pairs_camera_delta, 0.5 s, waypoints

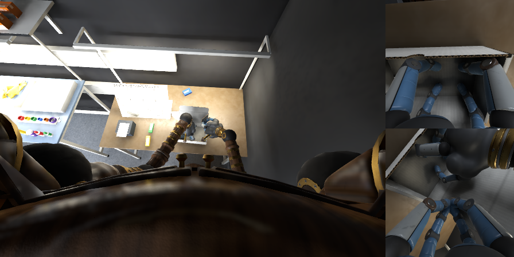R 91 -32 1046, -41 -27 87, 23 -95 -19, 3, tips 0 -10 179, 11 2 179, -1 13 179, -12 1 180. L -42 41 1158, 0 36 93, -79 57 -22, 64, tips 0 41 176, 42 1 176, 0 -42 176, -42 1 176. Base. Head 2 69. Camera 1112, 0 -36 -93

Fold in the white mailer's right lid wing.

R: position x=+32 y=+12 z=-3 rotation rx=-18.0 ry=-10.5 rz=-4.1 grip=-3 thumb thumb_x=+0 thumb_y=+3 thumb_z=-2 index index_x=-5 index_y=+0 index_z=-3 middle middle_x=+1 middle_y=-5 middle_z=-3 ring ring_x=+6 ring_y=+0 ring_z=-4 | L: position x=-2 y=+7 z=+10 rotation rx=-0.2 ry=+0.4 rz=+0.0 grip=+14 thumb thumb_x=+0 thumb_y=+7 thumb_z=+2 index index_x=+6 index_y=-1 index_z=+3 middle middle_x=+0 middle_y=-6 middle_z=+2 ring ring_x=-7 ring_y=-1 ring_z=+2 | base forward=+0 left=+0 turn_left=+0.0 | head pan=-0.1 tilt=+0.0
